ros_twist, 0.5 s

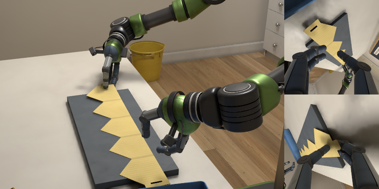R 582 -214 33, 36 55 -76, -39 -65 -65, 8, tips 0 -12 145, 12 12 147, -12 12 147. L 593 267 116, 25 -55 -80, 69 -48 54, 26, tips 0 22 146, 12 -21 146, -12 -21 146. Base. Camera 877 1019 622, -29 -85 -44, -95 32 0

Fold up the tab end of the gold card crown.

right_twist: {linear: {x: 0.015, y: -0.040, z: 0.061}, angular: {x: 0.13, y: 0.13, z: 0.03}}
right_gripper: {position: 0.000}
right_thumb: {thumb_x: 0.000, thumb_y: 0.013, thumb_z: -0.007}
right_index: {index_x: 0.000, index_y: -0.010, index_z: -0.005}
right_middle: {middle_x: 0.000, middle_y: -0.011, middle_z: -0.005}
left_twist: {linear: {x: 0.000, y: 0.000, z: 0.000}, angular: {x: 0.00, y: 0.00, z: 0.00}}
left_gripper: {position: 0.027}
left_thumb: {thumb_x: 0.000, thumb_y: 0.000, thumb_z: 0.000}
left_index: {index_x: 0.000, index_y: 0.000, index_z: 0.000}
left_middle: {middle_x: 0.000, middle_y: 0.000, middle_z: 0.000}
cmd_vel: {linear: {x: 0.000, y: 0.000}, angular: {z: 0.000}}
